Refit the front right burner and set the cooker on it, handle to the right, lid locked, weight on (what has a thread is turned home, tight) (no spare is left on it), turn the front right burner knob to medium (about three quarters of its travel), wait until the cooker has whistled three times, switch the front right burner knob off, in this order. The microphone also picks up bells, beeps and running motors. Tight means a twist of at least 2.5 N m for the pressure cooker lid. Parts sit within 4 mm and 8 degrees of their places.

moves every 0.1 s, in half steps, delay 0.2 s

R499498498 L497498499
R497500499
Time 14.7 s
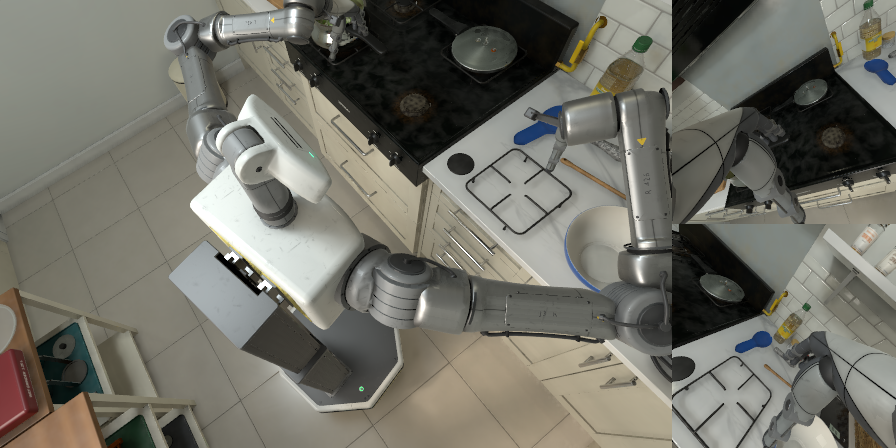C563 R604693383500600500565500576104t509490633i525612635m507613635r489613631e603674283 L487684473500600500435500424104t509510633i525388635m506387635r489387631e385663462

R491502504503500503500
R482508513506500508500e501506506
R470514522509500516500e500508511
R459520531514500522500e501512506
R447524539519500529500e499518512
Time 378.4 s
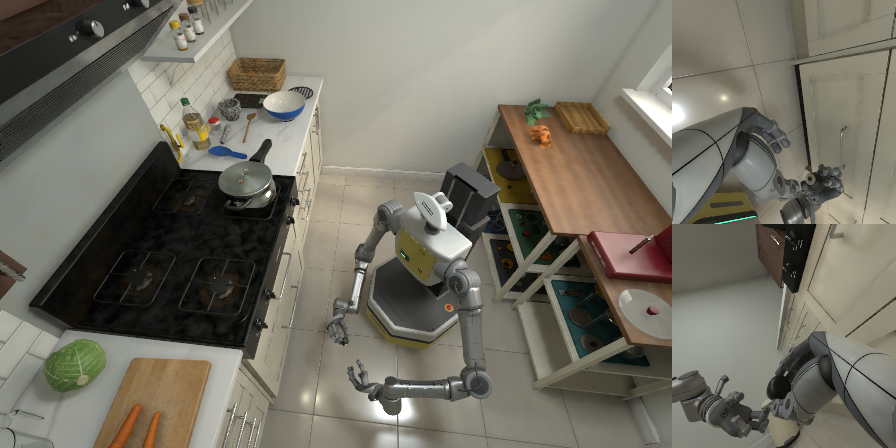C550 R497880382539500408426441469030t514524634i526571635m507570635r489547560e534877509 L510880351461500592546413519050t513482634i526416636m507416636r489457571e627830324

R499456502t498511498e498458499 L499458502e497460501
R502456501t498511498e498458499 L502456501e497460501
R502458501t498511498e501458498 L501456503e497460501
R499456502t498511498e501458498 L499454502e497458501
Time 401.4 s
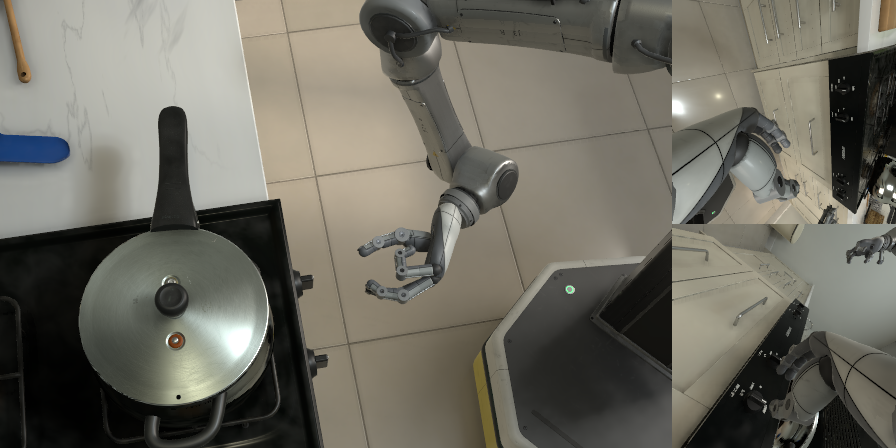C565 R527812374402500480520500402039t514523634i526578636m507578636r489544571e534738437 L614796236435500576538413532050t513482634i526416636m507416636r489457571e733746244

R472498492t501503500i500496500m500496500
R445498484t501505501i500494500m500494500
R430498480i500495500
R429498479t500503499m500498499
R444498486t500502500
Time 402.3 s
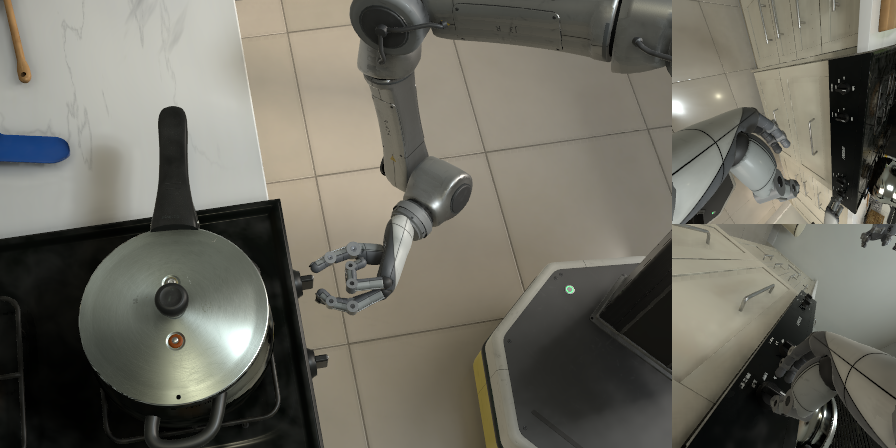C565 R507812369402500480520500402028t515529634i526572636m507573635r489544571e530732433 L614796236435500576538413532050t513482634i526416636m507416636r489457571e733746244

hold
hold
hold
hold
Rt501504500i500496500m500496500
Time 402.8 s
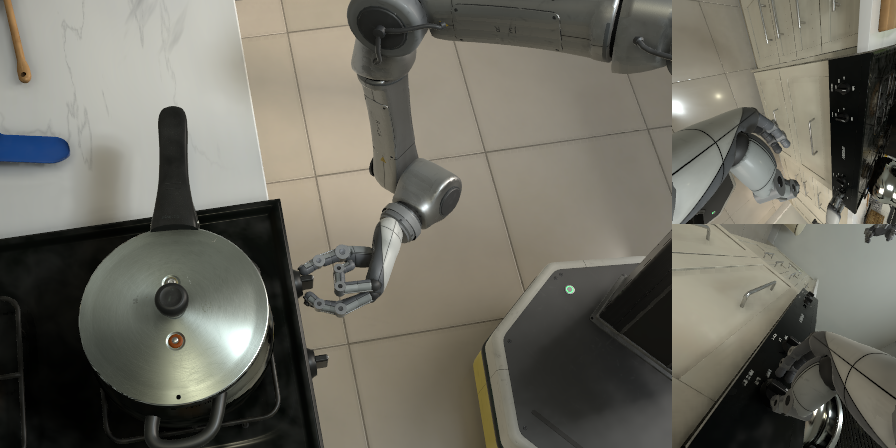C565 R505812368402500480520500402028t515529634i526572636m507573636r489544571e530732433 L614796236435500576538413532050t513482634i526416636m507416636r489457571e733746244

R503498503t501506500i500494500m500494500
Ri500494500m500494500
Rt500500499i500494500m500494500
Rt500499500i500494500m500494500
Rt500499500i500494500m500494500
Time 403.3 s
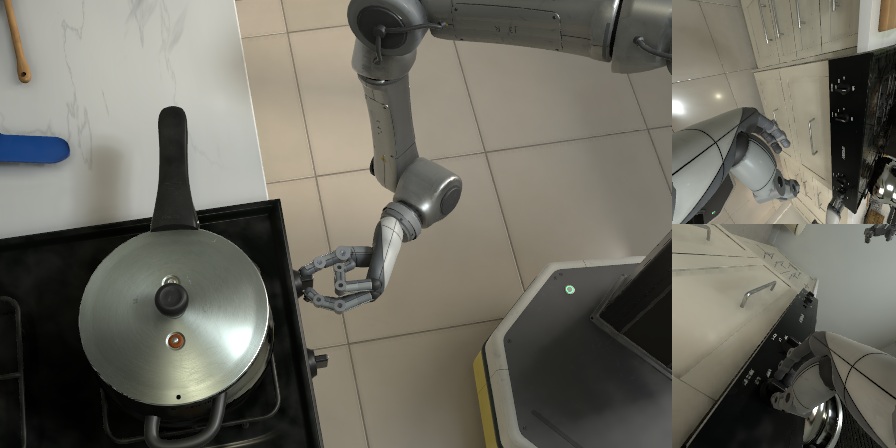C565 R505812368402500480520500402017t516533635i526565636m507566636r489544571e530732433 L614796236435500576538413532050t513482634i526416636m507416636r489457571e733746244

Ri500494499m500494499
Ri500494500m500494500
Rt501506499i499498499m500498499
Rt502520494i498492496m499493495r500500498
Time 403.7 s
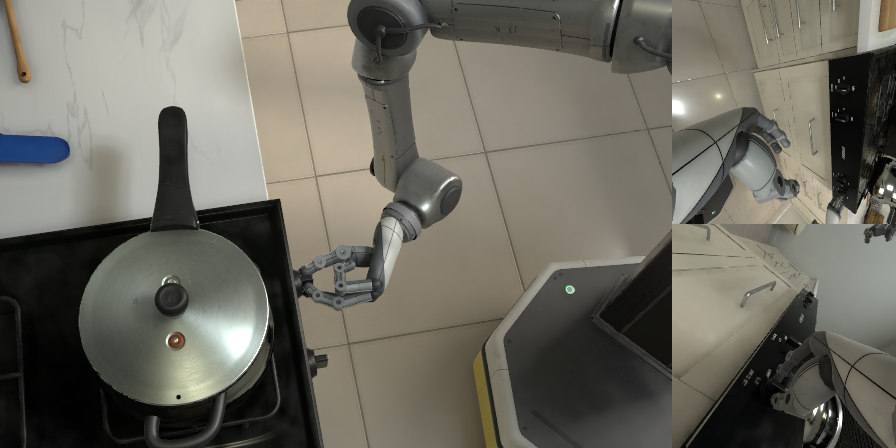C565 R505812368402500480520500402011t515531635i526559636m507559636r489544571e530732433 L614796236435500576538413532050t513482634i526416636m507416636r489457571e733746244

Rt504534486i496485492m499486491r500500497
Rt503532486i496484492m499485491r500500497
Rt503532486i496483493m498484492r500500497
Rt503532485i496483492m496484491r500500497
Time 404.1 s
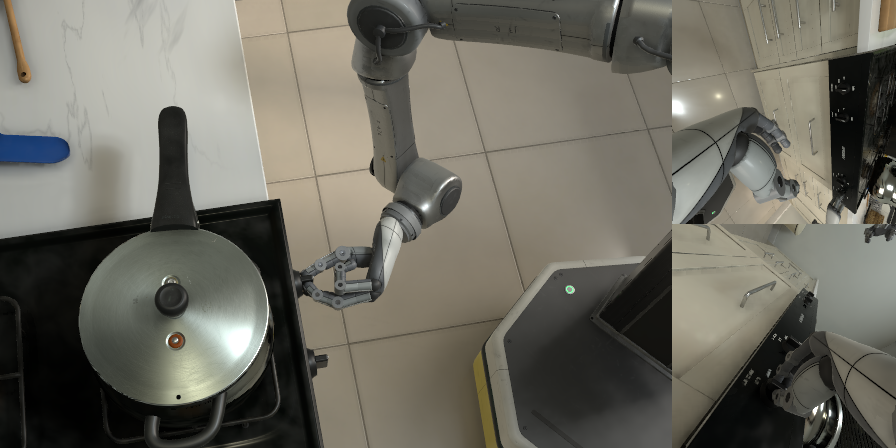C565 R505812368402500480520500402004t516537633i526557635m509557634r489544568e530732433 L614796236435500576538413532050t513482634i526416636m507416636r489457571e733746244

Rt504533485i495482492m498483491r500500497
Rt504535483r500501497
Rt504536482i492482491m499483490r500501497
Rt504537482
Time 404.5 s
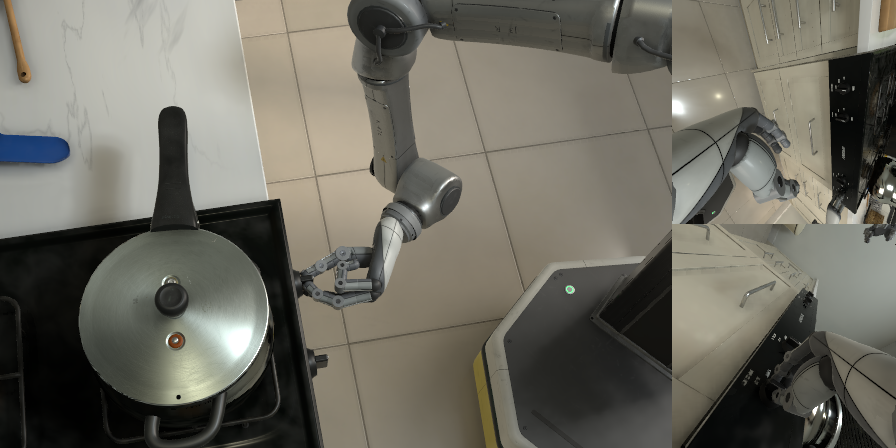C565 R505812368402500480520500402004t516537633i527557635m508557635r489544564e530732433 L614796236435500576538413532050t513482634i526416636m507416636r489457571e733746244

Rt505537481i494480490m498482489r500501498
R502498501507500501500t505538481m500481489
R502498501520500504500t505539479i494479489m500481488r500501499
R502498501532500506500t505540479r500501499
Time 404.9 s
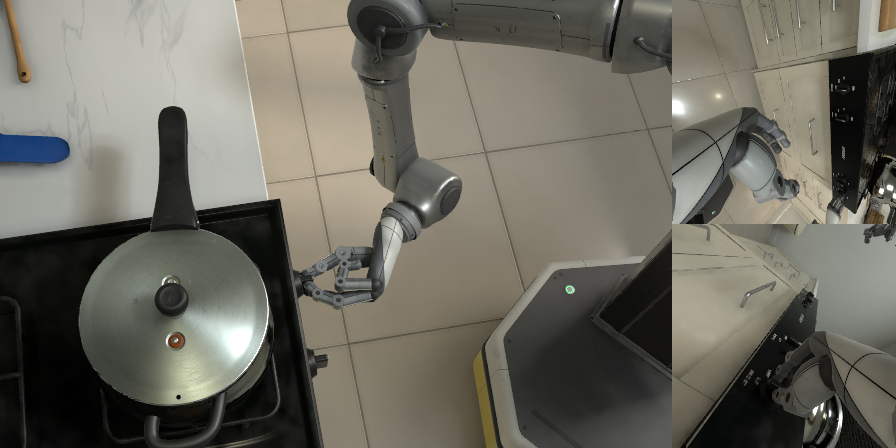C565 R505812368402500480520503402004t516537633i524557635m506557635r489545562e529731433 L614796236435500576538413532050t513482634i526416636m507416636r489457571e733746244

R502498501540500508500t505540479i496477488
R502498501546500511500t505540479m499482489
R502496501552500510500t504540479
R502496501556500511500t504540479e486468488
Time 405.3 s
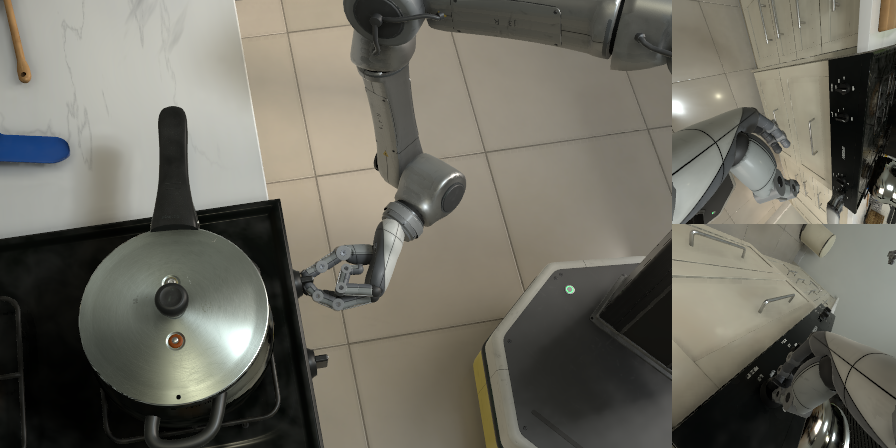C565 R505812368402500480519532407003t516537633i525558635m506556634r489546561e528726434 L614796236435500576538413532050t513482634i526416636m507416636r489457571e733746244

R502496501561500512500t504540479r500500499
R502496501564500515500t504539479
R502494501566500515500t504539479
R502494501569500514500t504539480e486490467
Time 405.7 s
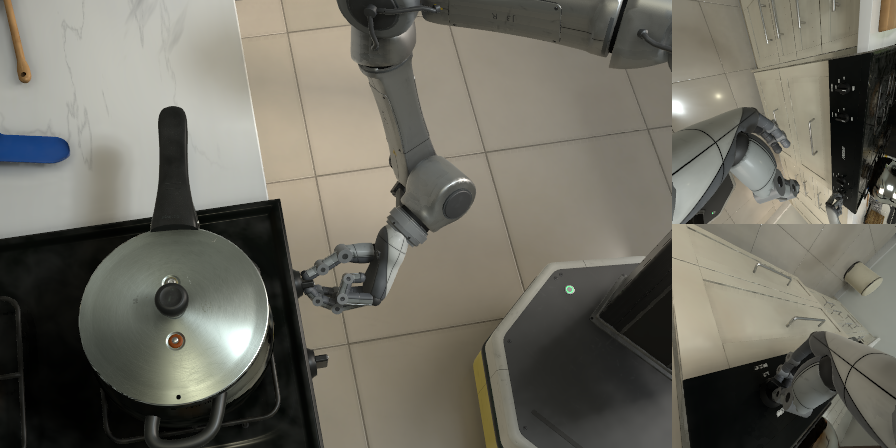C565 R505813368402500480515570431003t517538633i526558635m507557635r489546560e525720431 L613796236435500576538413532050t513482634i526416636m507416636r489457571e733746244

R502494501571500516500t504539480
R502494501568500516500t504538480
R503492500568500516500t503538480e485508440
R503492500568500516500t503538480i494475487m498480488e488514431
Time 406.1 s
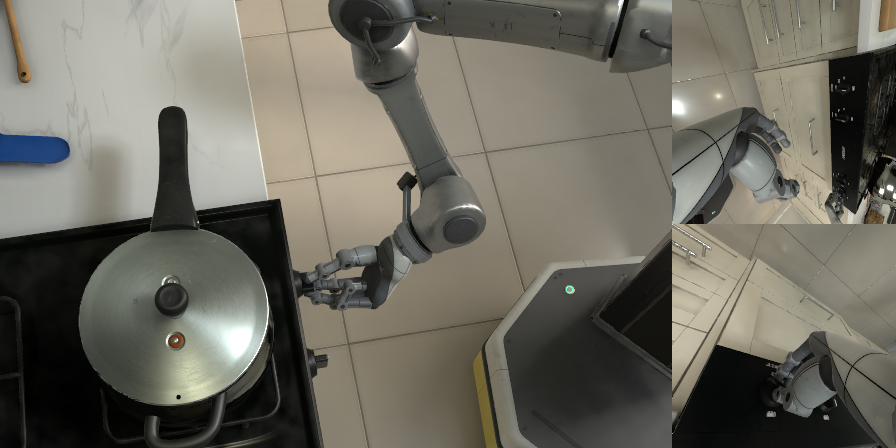C565 R505813368402501479506597475003t517539633i526559636m507557635r489546560e523719424 L613796236435500576538413532050t513482634i526416636m507416636r489457571e733746244

R501492498566502515500t503538480e490518431
R501492498562502516500t503537480e493520434
R501492498558500515500t503537480e498522435
R503490497554500514500t503537481
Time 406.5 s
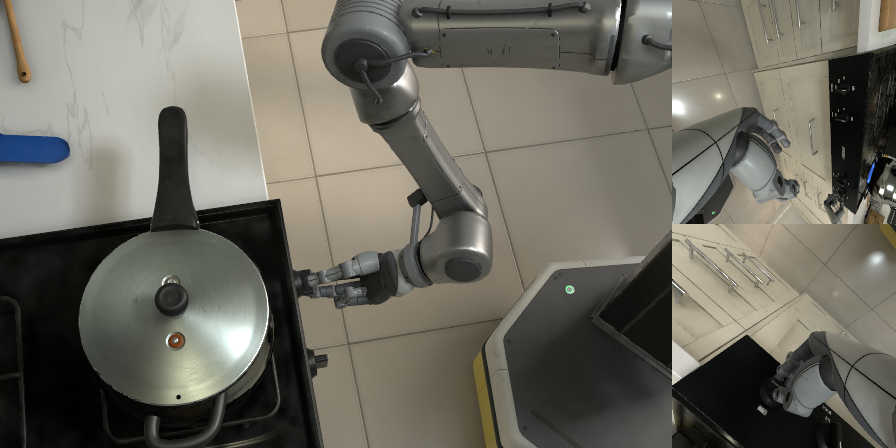C565 R505813369402501480496597524003t517539633i526559636m506558635r489546560e521723410 L613796236435500576538413532050t513482634i526416636m507416636r489457571e733746244

R503490497549500513500t503537481
R503490497543500511500t503537481
R503490497536500510500t503537481
R503490497526500509500t502537481
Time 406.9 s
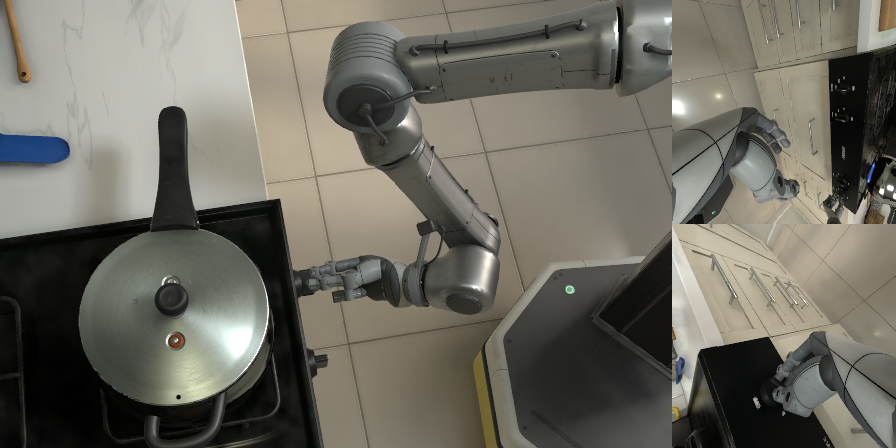C565 R505813369402502480490581558003t517539633i525559636m506558635r489546560e521727399 L613796236435500576538413532050t513482634i526416636m507416636r489457571e733746244

Rt502537481
R502490494t502537481
Rt502537481
Rt502537481
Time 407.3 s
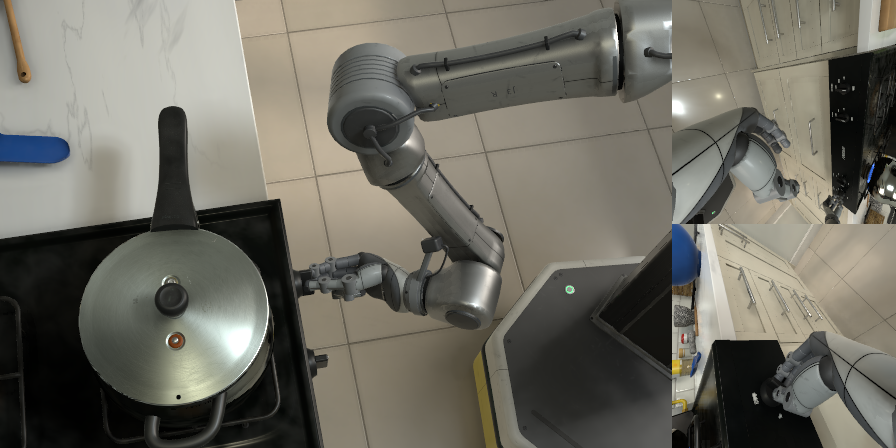C565 R505813369402502481488573568003t517539633i525559636m506558635r489546560e522729396 L613796236435500576538413532050t513482634i526416636m507416636r489457571e733746244

Rt502537481
Rt502537481
Rt502537481
Rt502537481
R503492497t500520492i497486494m499489494
R502496501t500501500i500499500m500499500
R510498503t500499500i500501500m500501500
R526498506
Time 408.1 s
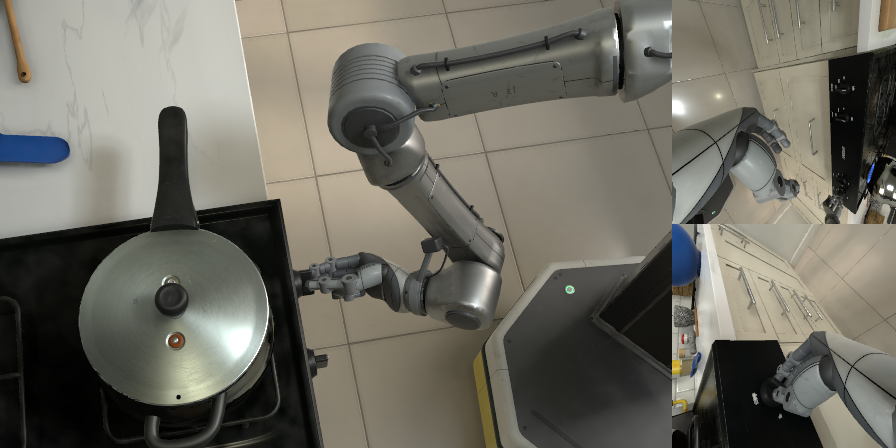C565 R505813369402501481487573567006t516537634i526560636m506559636r489546560e522729396 L614796236435500576538413532050t513482634i526416636m507416636r489457571e733746244

R540500508499498502500t500500499i500500499m500500499
R548500509t500499499i500500499m500500499
R545500509t499495500i500507500m500507500r500499503
R542500509t499492501i500510500m500511500r500499506
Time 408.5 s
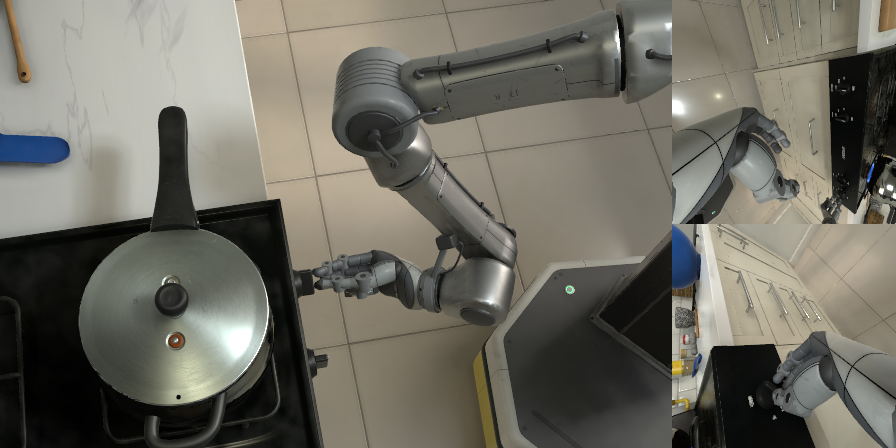C565 R512813370402500480486573567007t516537633i526561635m506559635r489546560e523732396 L614796236435500576538413532050t513482634i526416636m507416636r489457571e733746244

R530498508t499492501i500510500m501511500r500499507
Rt499495501r500499506
R503500503t500499501r500499505
Rr500499504
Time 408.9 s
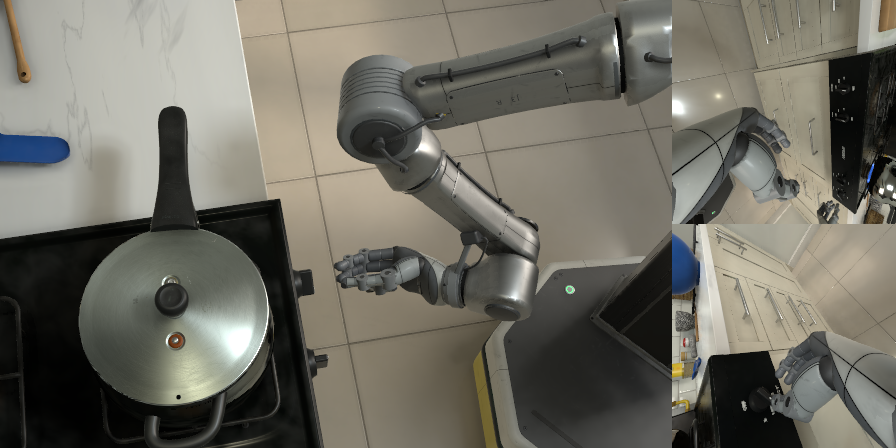C565 R518813372402500480486573567027t515528634i526572635m507571635r489545567e524735396 L614796236435500576538413532050t513482634i526416636m507416636r489457571e733746244

hold
hold
hold
hold
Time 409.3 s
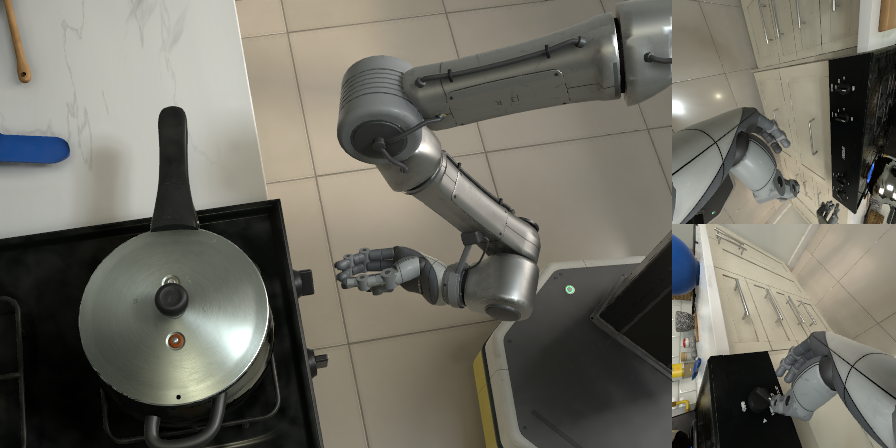C565 R518813372402500480486573567027t515529634i526573635m507572635r489544571e524736396 L614796236435500576538413532050t513482634i526416636m507416636r489457571e733746244

hold
hold
hold
hold
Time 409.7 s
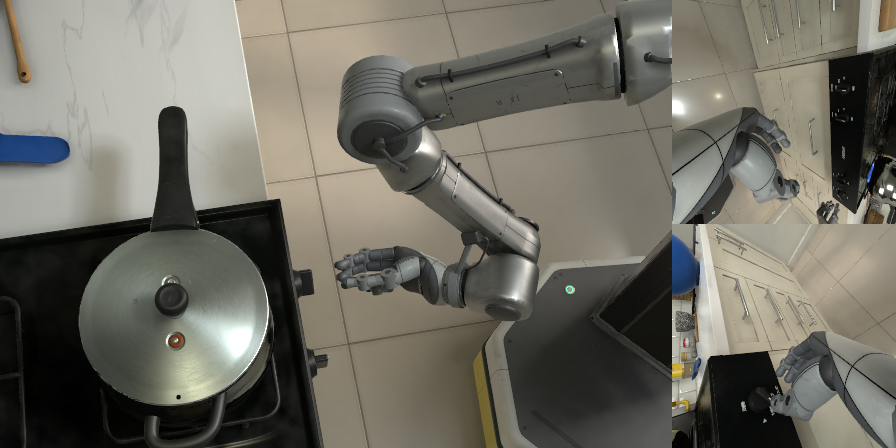C565 R518813372402500480486573567027t515529634i526573635m507572635r489544571e524736396 L614796236435500576538413532050t513482634i526416636m507416636r489457571e733746244

hold
hold
hold
hold
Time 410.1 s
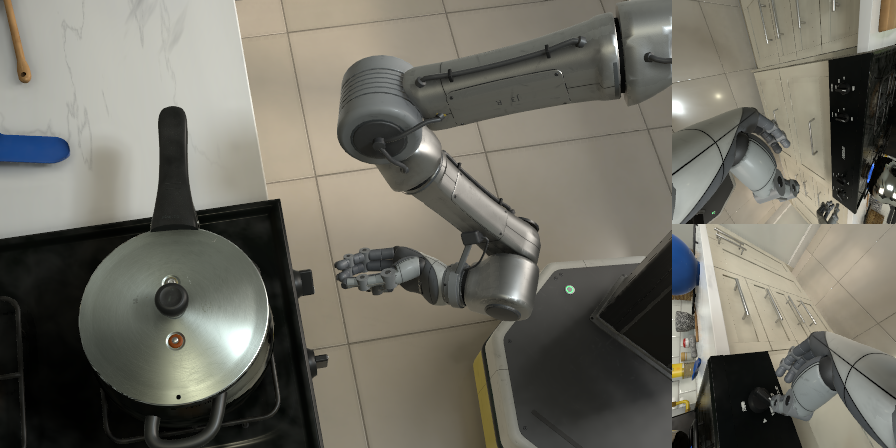C565 R518813372402500480486573567027t515529634i526573635m507572635r489544571e524736396 L614796236435500576538413532050t513482634i526416636m507416636r489457571e733746244

hold
hold
hold
hold
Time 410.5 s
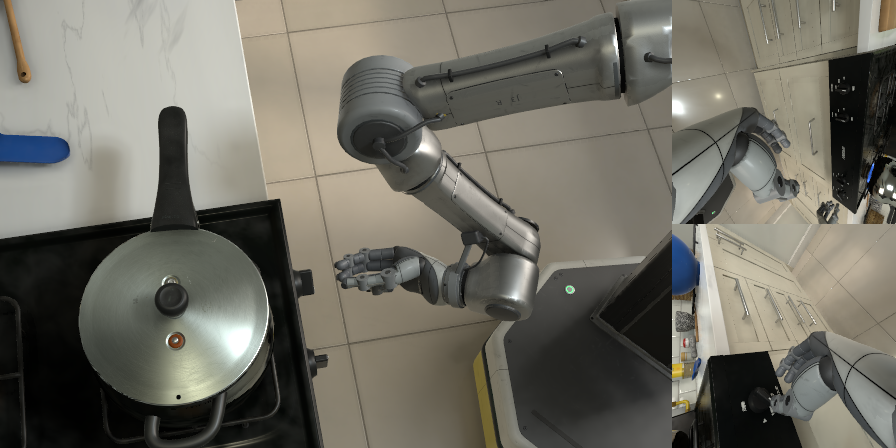C565 R518813372402500480486573567027t515529634i526573635m507572635r489544571e524736396 L614796236435500576538413532050t513482634i526416636m507416636r489457571e733746244

hold
hold
hold
hold
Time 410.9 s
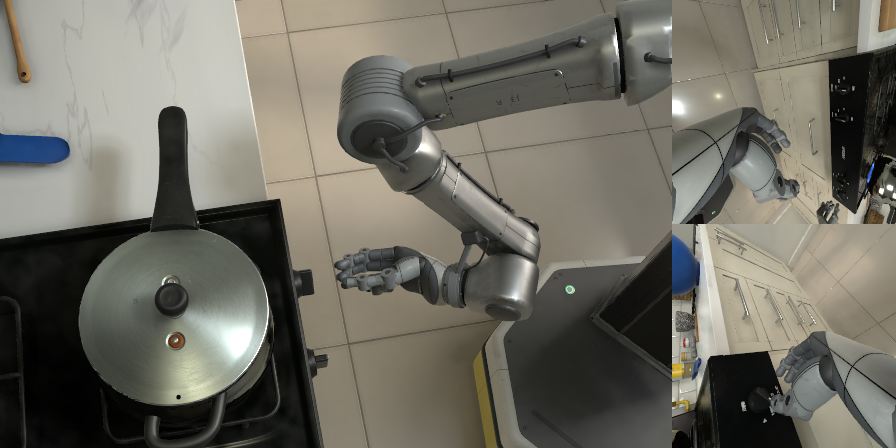C565 R518813372402500480486573567027t515529634i526573635m507572635r489544571e524736396 L614796236435500576538413532050t513482634i526416636m507416636r489457571e733746244

hold
hold
hold
hold
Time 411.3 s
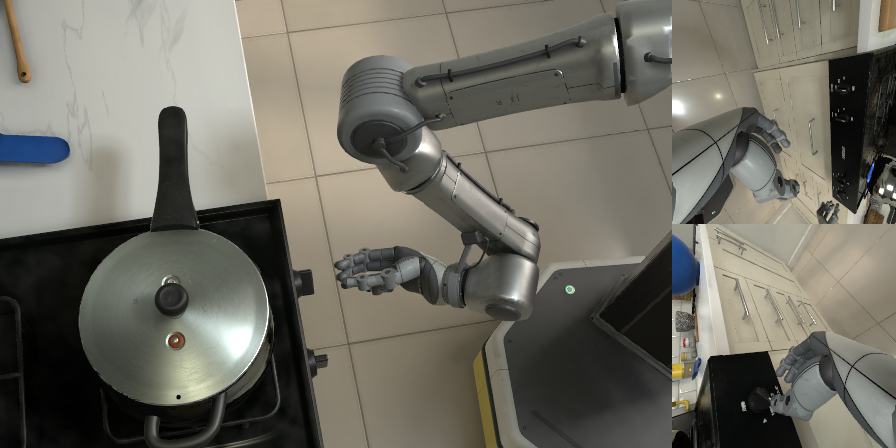C565 R518813372402500480486573567027t515529634i526573635m507572635r489544571e524736396 L614796236435500576538413532050t513482634i526416636m507416636r489457571e733746244

hold
hold
hold
hold
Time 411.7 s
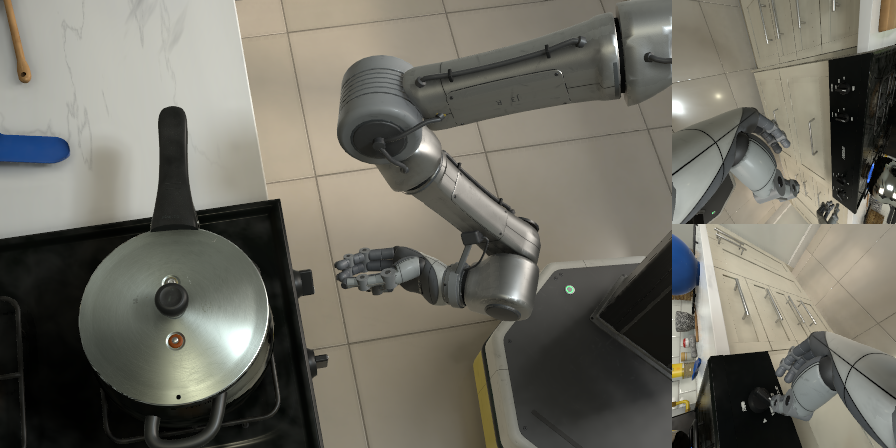C565 R518813372402500480486573567027t515529634i526573635m507572635r489544571e524736396 L614796236435500576538413532050t513482634i526416636m507416636r489457571e733746244

hold
hold
hold
hold
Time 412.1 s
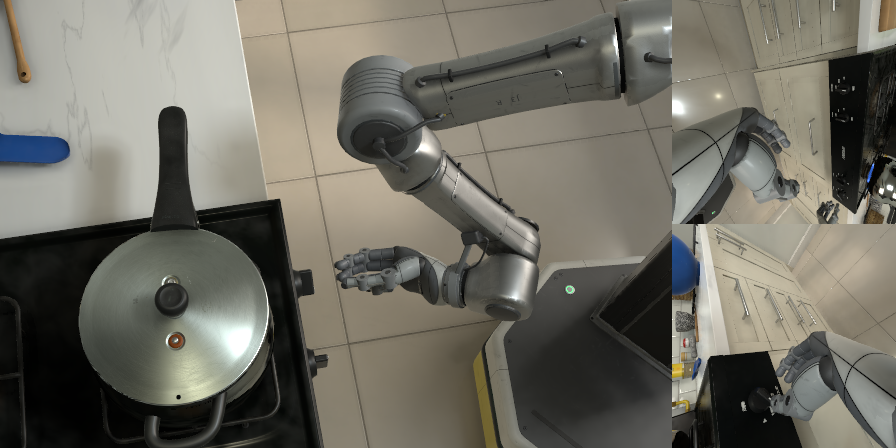C565 R518813372402500480486573567027t515529634i526573635m507572635r489544571e524736396 L614796236435500576538413532050t513482634i526416636m507416636r489457571e733746244

hold
hold
hold
hold
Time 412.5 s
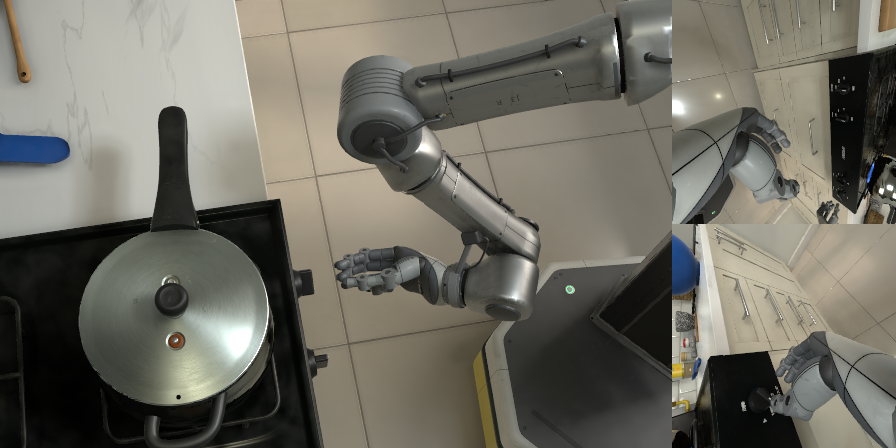C565 R518813372402500480486573567027t515529634i526573635m507572635r489544571e524736396 L614796236435500576538413532050t513482634i526416636m507416636r489457571e733746244

hold
hold
hold
hold
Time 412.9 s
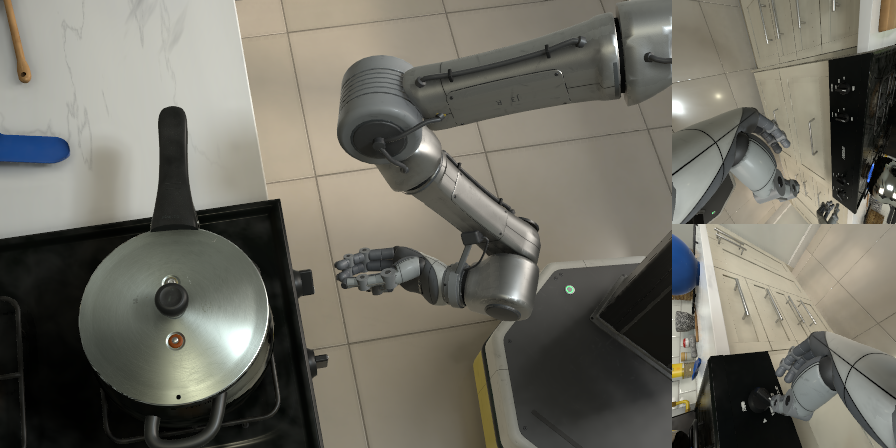C565 R518813372402500480486573567027t515529634i526573635m507572635r489544571e524736396 L614796236435500576538413532050t513482634i526416636m507416636r489457571e733746244

hold
hold
hold
hold
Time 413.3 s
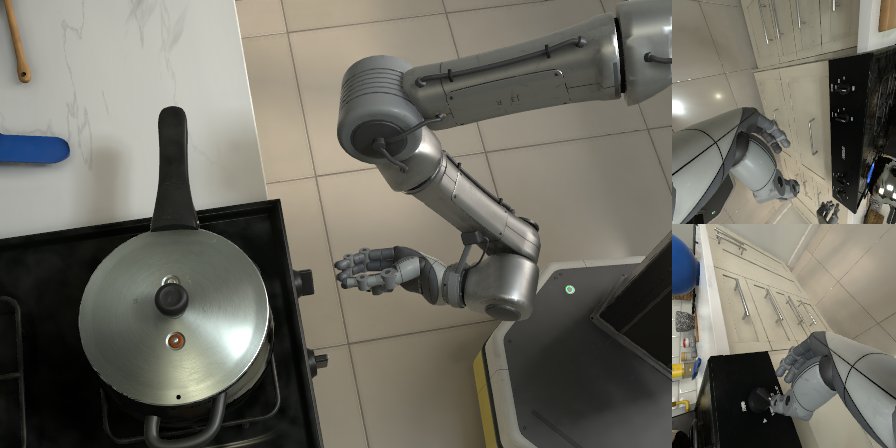C565 R518813372402500480486573567027t515529634i526573635m507572635r489544571e524736396 L614796236435500576538413532050t513482634i526416636m507416636r489457571e733746244

hold
hold
hold
hold
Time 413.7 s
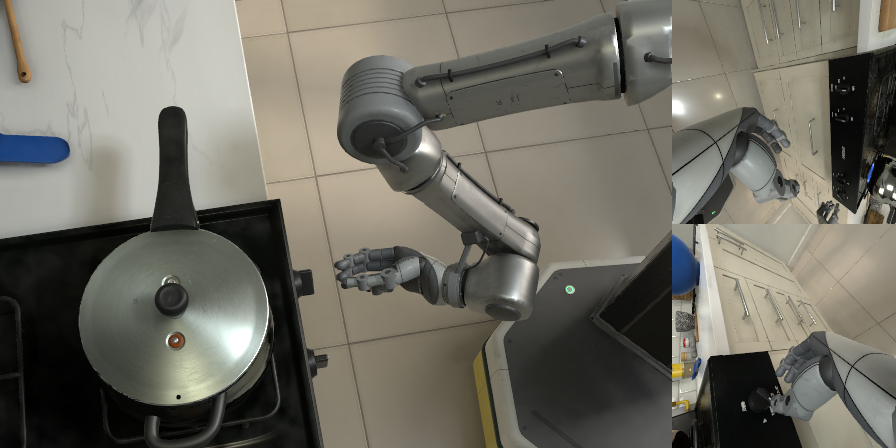C565 R518813372402500480486573567027t515529634i526573635m507572635r489544571e524736396 L614796236435500576538413532050t513482634i526416636m507416636r489457571e733746244

hold
hold
hold
hold
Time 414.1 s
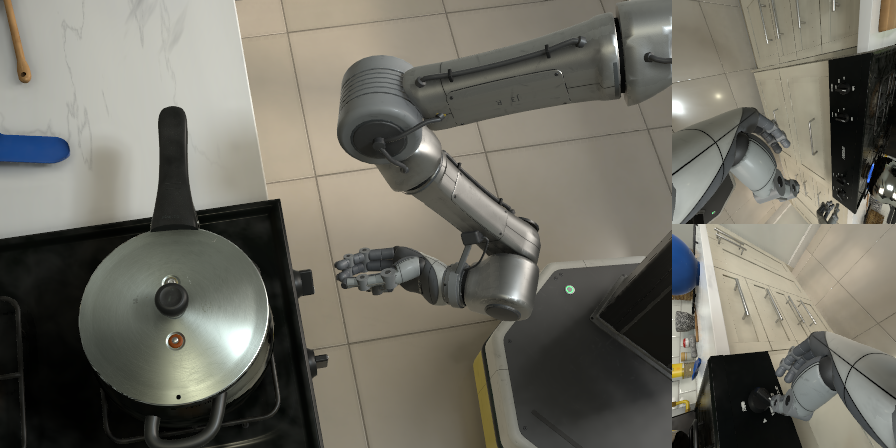C565 R518813372402500480486573567027t515529634i526573635m507572635r489544571e524736396 L614796236435500576538413532050t513482634i526416636m507416636r489457571e733746244

hold
hold
hold
hold
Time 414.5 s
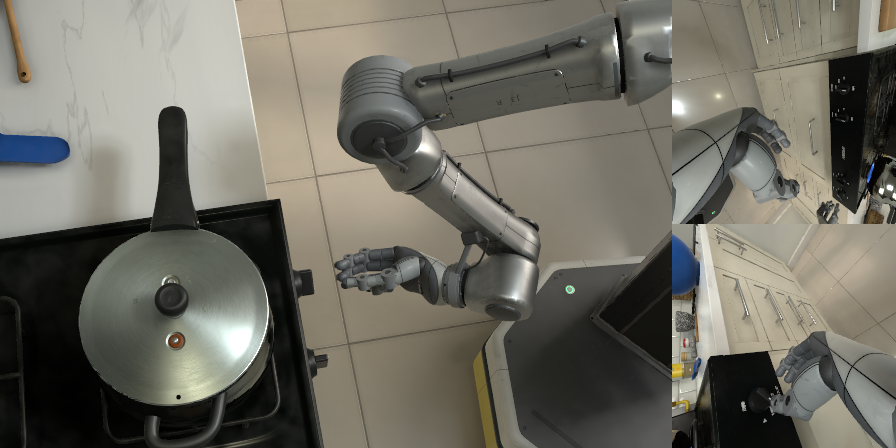C565 R518813372402500480486573567027t515529634i526573635m507572635r489544571e524736396 L614796236435500576538413532050t513482634i526416636m507416636r489457571e733746244

hold
hold
hold
hold
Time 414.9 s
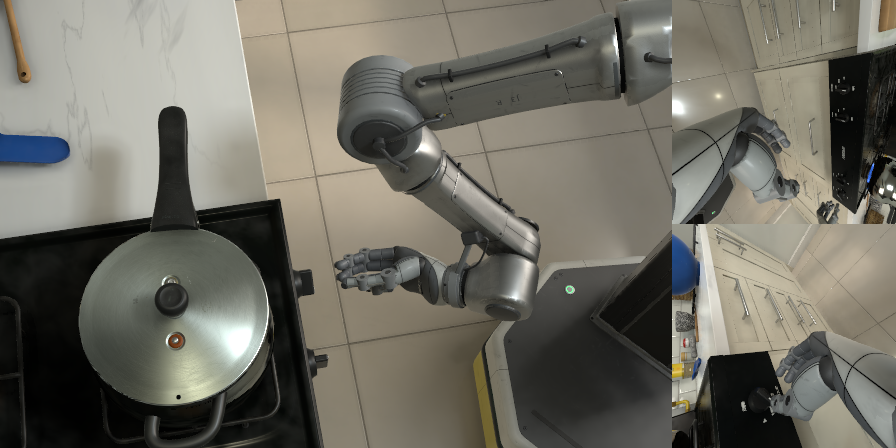C565 R518813372402500480486573567027t515529634i526573635m507572635r489544571e524736396 L614796236435500576538413532050t513482634i526416636m507416636r489457571e733746244

hold
hold
hold
hold
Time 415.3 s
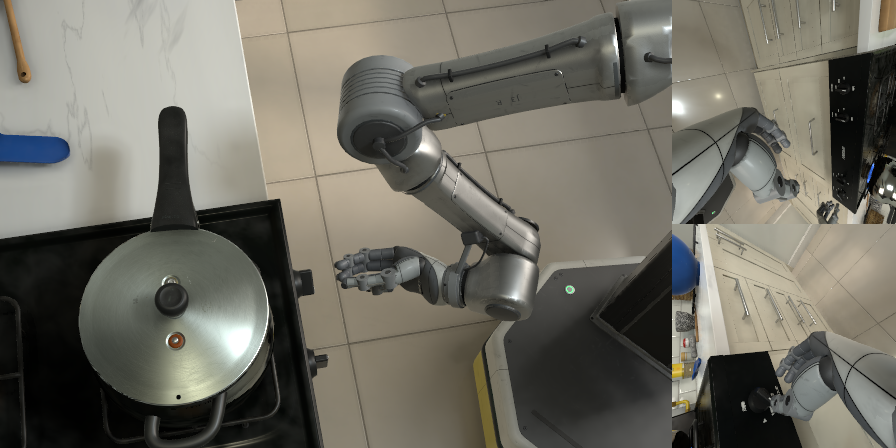C565 R518813372402500480486573567027t515529634i526573635m507572635r489544571e524736396 L614796236435500576538413532050t513482634i526416636m507416636r489457571e733746244

hold
hold
hold
hold
